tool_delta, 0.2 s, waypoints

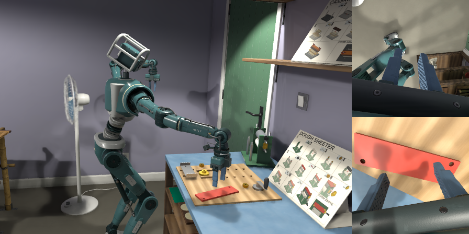R 214 557 1166, 0 100 0, 55 1 84, 72. L -173 312 2238, -1 100 0, 99 1 -13, 27. Base. Camera 630, 1 23 97, 100 -4 0

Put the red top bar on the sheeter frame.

R502496502500500538499 L500500500 B500500500
